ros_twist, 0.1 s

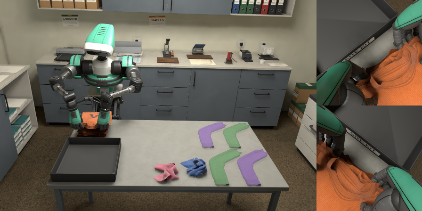R 590 -69 91, -60 12 -79, 80 14 -59, 22, tips 15 28 124, 21 65 125, 4 65 125, -13 65 122, -28 67 109. L 590 59 91, -60 -12 -79, -80 15 58, 20, tips 15 -29 124, 21 -64 125, 4 -64 125, -13 -64 121, -28 -66 109. Base. Camera 2177 364 1012, -90 4 -44, 3 100 3

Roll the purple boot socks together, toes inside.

right_twist: {linear: {x: 0.009, y: -0.003, z: 0.010}, angular: {x: 0.00, y: 0.00, z: 0.00}}
right_gripper: {position: 0.028}
right_thumb: {thumb_x: 0.000, thumb_y: -0.012, thumb_z: 0.000}
right_index: {index_x: 0.000, index_y: 0.013, index_z: 0.001}
right_middle: {middle_x: 0.000, middle_y: 0.015, middle_z: -0.001}
right_ring: {ring_x: 0.000, ring_y: 0.011, ring_z: 0.000}
right_little: {little_x: 0.000, little_y: 0.012, little_z: 0.000}
left_twist: {linear: {x: 0.007, y: 0.002, z: 0.008}, angular: {x: 0.00, y: 0.00, z: 0.00}}
left_gripper: {position: 0.026}
left_thumb: {thumb_x: 0.000, thumb_y: 0.017, thumb_z: 0.001}
left_index: {index_x: 0.001, index_y: -0.015, index_z: 0.000}
left_middle: {middle_x: 0.000, middle_y: -0.015, middle_z: 0.001}
left_ring: {ring_x: 0.000, ring_y: -0.014, ring_z: 0.001}
left_little: {little_x: 0.000, little_y: -0.014, little_z: 0.000}
cmd_vel: {linear: {x: 0.000, y: 0.000}, angular: {z: 0.00}}
